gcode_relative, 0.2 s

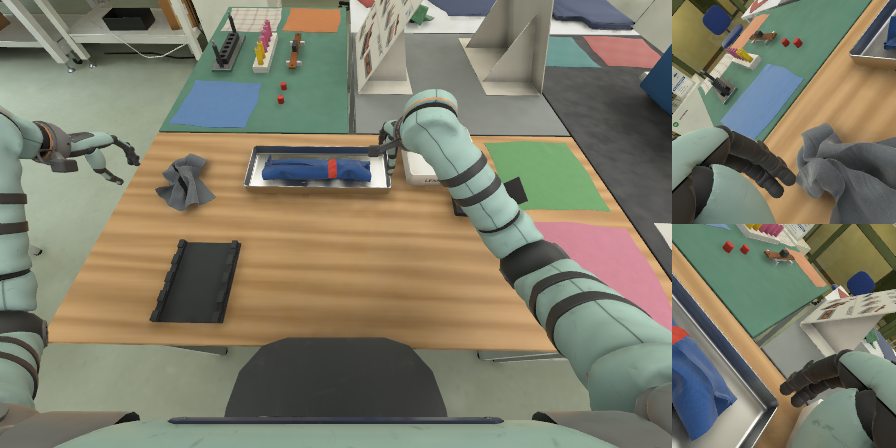R 563 -115 937, 8 1 -100, 99 9 8, 74, tips 13 -4 105, 18 82 105, 3 82 105. L 504 446 951, 1 -1 -100, -98 17 -1, 40, tips 13 -13 105, 18 -65 105, 3 -66 106. Base. Head 0 52. Camera 134 2 1348, 51 0 -86, 0 -100 0

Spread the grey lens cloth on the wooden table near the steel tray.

T1 G91 G1 X0.0 Y0.0 Z0.0 A0.0 B0.0 C0.0 S74.5
T2 G91 G1 X-1.5 Y5.5 Z-0.2 A0.0 B0.0 C0.0 S40.3
